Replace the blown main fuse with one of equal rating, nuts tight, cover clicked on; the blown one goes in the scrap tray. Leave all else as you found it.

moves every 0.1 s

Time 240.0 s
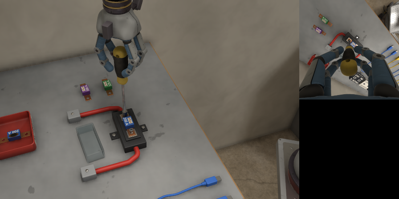C544 R485623408500600500589500455023t518481647i518519647m482519647r482481647e575544384

R500500500500508500500t500505500i500495500m500495500r500505500
R500500500500519500500t500504499i500495498m500494498r500506498
R500500500500531500500t500513495i500482492m500482492r500518492
R500500500500545500500t500502499i500498499m500498499r500503499
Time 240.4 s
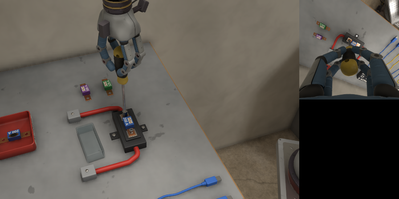C544 R485623409500600500574500433008t518488645i518513645m482511644r482488645e575544384

R500500500500555500500t500507497i500488495m500490496r500513495
R500500500500560500500t500512494i500479490m500481491r500522489
R500500500499562500500t500514494i500477489m500479490r500524488
R500500500499562500500t500510495i500481491m500483492r500520490
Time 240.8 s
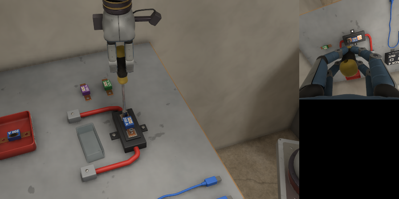C544 R485623408500600500500500400004t518491644i518511645m482508644r482489645e575544384

R500499500500562500500t500507497i500485493m500488494r500517492
R500499500500562500500t500504499i500489496m500493497r500513495
R500499500500562500500t500502499i500492497m500496498r500510496
R500500500499561500500t499500500i500495498m500498499r500507497
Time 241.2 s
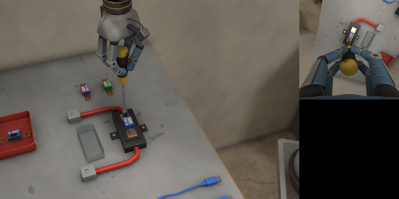C544 R485623409500600500429500429005t519491645i518511645m482508644r482489645e575544384

R500500499499561500500t499499500i500496499m500499500r500505498
R500500500500562500500t500498501i500498500m500500501r500503499
R500500500500562500500
R500500500500562500500i500497499
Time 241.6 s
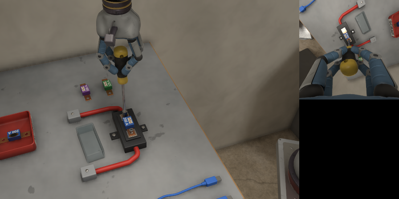C544 R485623408500600500402500521008t519489645i518512646m482510645r482488646e575544384

R500500500500561500500i500498499m500501500r500503499
R500500500500561500500t499498500i500499499m500502500r500502499
R500500500500562501500r500501500
R500500500500562501500i500501500m500502501
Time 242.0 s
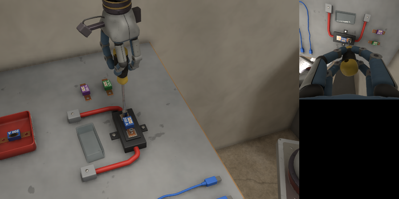C544 R485623408500600500455500589010t518487645i518513646m482511645r482488646e575544384

R500500500500562500500t500502499i500495498m500498499r500505498
R500500500499562500500t500507498i500489496m500492497r500511496
R500500500499561500500t500511496i500482493m500485493r500518492
R500499500500561500500t500511495i500482491m500484492r500519491
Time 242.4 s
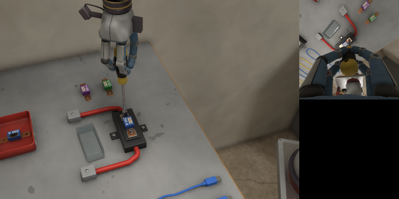C544 R485623408500600500541500591006t518490645i518512645m482509645r482489646e575544384

R500499500500562500500t500507497i500487494m500489495r500514494
R500499500500562500500t500503499i500491497m500494498r500509496
R500499500500560500500t500501500i500494498m500497499r500506498
R500500500500548500500t500499500i500496499m500499500r500504499
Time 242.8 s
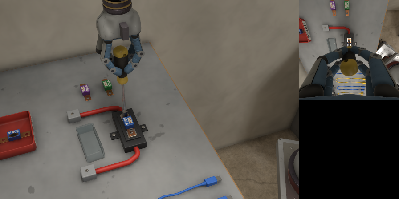C544 R485623408500600500597500526006t518490645i518512646m482509645r482489646e575544384

R500500500500534500500t500499500i500498499m500501500r500503499
R500500500500519500500t500499500i500499499m500502500r500502499
Rt500499500r500501499
Ri500499500
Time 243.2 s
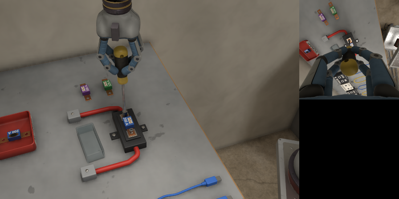C544 R485623408500600500600500493009t519488645i518513646m482510645r482488646e575544384

Rt500501499i500495498m500497499r500505498
Rt500505498i500490496m500492497r500511496
Rt500509496i500484493m500487494r500516493
Rt500509496i500483493m500487494r500517492
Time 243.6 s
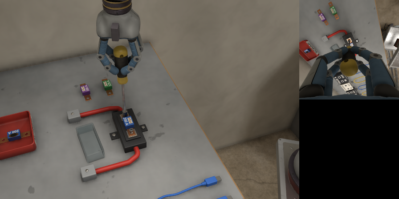C544 R485623408500600500600500494005t519490644i518512645m482508644r482489645e575544384

Rt500504498i500490495m500493496r500511495
R500499500500499500500t500495501i500501499m500505500r500499499
R500499500500496500500t500489502i500509501m500513502r500491501
R500500500500492500500t500488503i500510502m500514503r500489502
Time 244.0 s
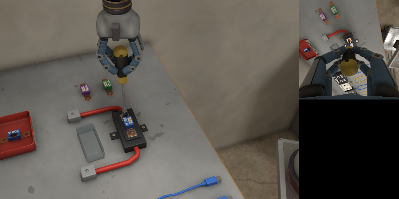C544 R485623408500600500600500498017t519483645i518516645m482515645r482484646e575544384

R500500500500481500500i500509502m500512503r500490502
R500500500500469500500t500497501i500504501m500505501r500496501
R500500500500455500500i500501500m500501500
R500500500500445500500m500499500
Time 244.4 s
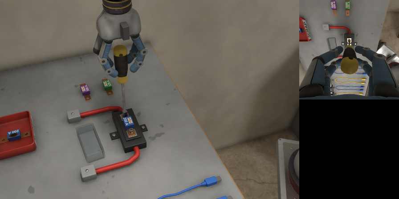C544 R485623408500600500588500547028t519478647i518522647m482522647r482478647e575544384

R500500500500440500500i500499500
R500500500500438500500
R500500500501438500500
R500500500501438500500
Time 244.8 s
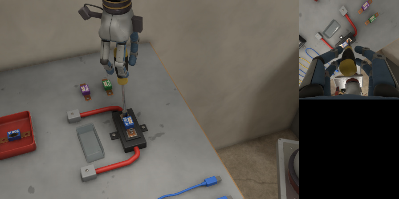C544 R485623408500600500530500595028t519478647i518521647m482522647r482478647e575544384

R500500500500438500500
R500500500500439500500
R500500500500439500500
R500500500500438500500
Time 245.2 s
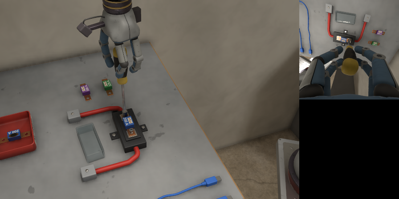C544 R485623408500600500445500583027t519478647i518521647m482522647r482478647e575544384

R500500500500438500500
R500500500500438500500
R500500500501438500500
R500500500501439500500
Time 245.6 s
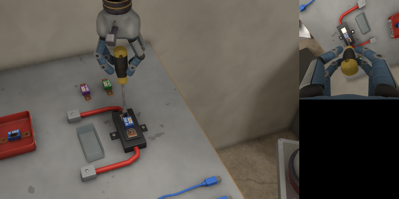C544 R485623408500600500400500497027t519478647i518521647m482522647r482478647e575544384

R500500500500439500500
R500500500500438499500
R500500500501438500500
R500500500501438500500
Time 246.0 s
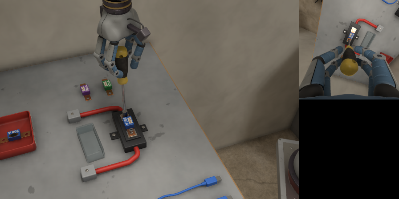C544 R485623408500600500439500421027t519478647i518521647m482522647r482478647e575544384

R500500500500438500500
R500500500500439500500
R500500500500439500500
R500500500501438500500
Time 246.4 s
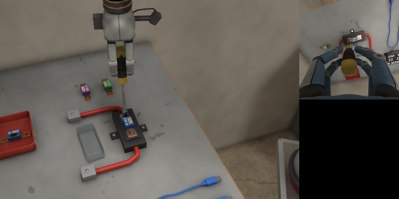C544 R485623408500600500523500403027t519478647i518521647m482522647r482478647e575544384

R500500500501438500500
R501500500500441500500
R500500500500452500500
R500500500500465500500
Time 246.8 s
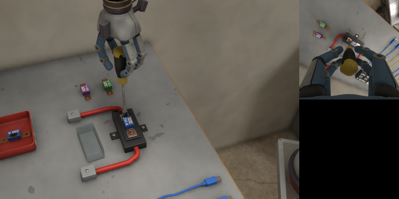C544 R485623408500600500584500446027t519478647i518521647m482522647r482478647e575544384

R500500500501481500500
hold
R500500500500499500500
hold
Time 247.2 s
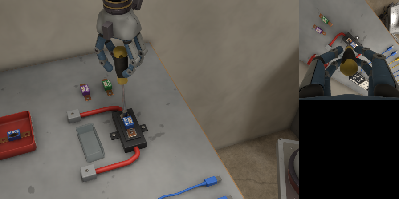C544 R485623408500600500590500456027t519478647i518521647m482522647r482478647e575544384

hold
R500500500500501500500t500503500i500498500m500498500r500503500
R500500500500502500500t500506500i500495500m500495500r500506500
R500500500500504500500t500506500i500495500m500495500r500506500
R500500500500508500500t500505500i500495500m500495500r500506500
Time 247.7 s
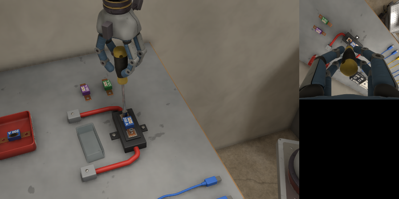C544 R485623408500600500589500454020t519482647i518518647m482519647r482482647e575544384

R500500500500518500500t500505498i500494498m500494498r500507498
R500500500500531500500t500513495i500483493m500483493r500518492
R500500500500545500500t499500500i500499500m500499500r500500499
R500500500500555500500r500497501
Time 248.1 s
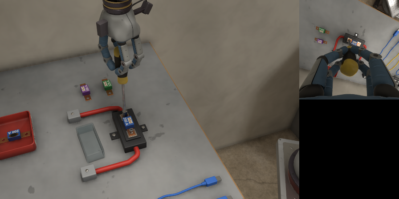C544 R485623409500600500561500421006t519490645i518512645m482511645r482488645e575544384

R500500500499560500500t500495502i500503502
R500500500499562500500t500497501m500502501r500498501
R500500500500562500500t500499500
R500500500500562500500
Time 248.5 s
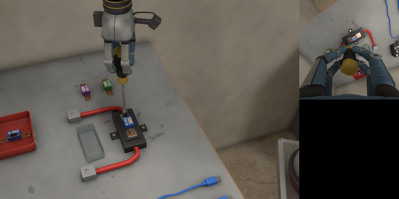C544 R485623409500600500478500402014t518485647i518514647m482514647r482485647e575544384

R500500500500562500500t500501500
R500500500499562500500
R500500499499561500500r500501500
R500500500500561500500
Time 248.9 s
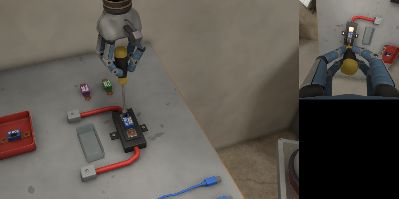C544 R485623408500600500410500456013t518486647i518515647m482514647r482485647e575544384

R500500500500562500500
R500500500500562500500
R500500500500562500500i500499500
R500500500500562500500
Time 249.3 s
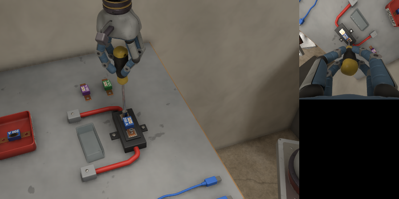C544 R485623408500600500409500542013t518486647i518515647m482514647r482486647e575544384

R500500500500562501500i500499499
R500500500500562501500
R500500500499561500500
R500500500499561500500
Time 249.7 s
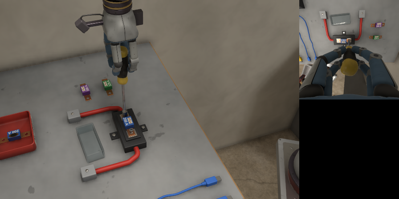C544 R485623408500600500476500597012t518486647i518514646m482514647r482486647e575544384

R500500500500562500500
R500500500500562500500
R500500500500562500500
R500500500500562500500
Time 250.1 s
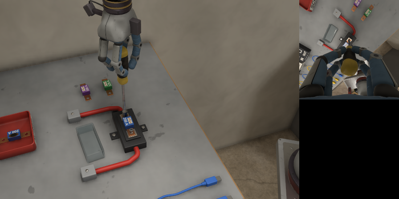C544 R485623408500600500560500580012t518486647i518514646m482514647r482486647e575544384

R500500500500562500500
R500500500500559500500
R500500500500548500500
R500500500500535500500
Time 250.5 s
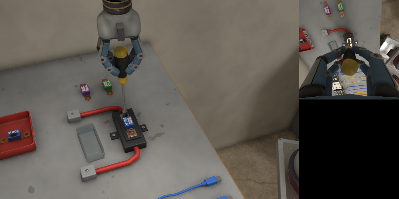C544 R485623408500600500599500511012t518486647i518514646m482514647r482486647e575544384

R500500500500519500500
hold
R500500500500501500500
Ri500499500
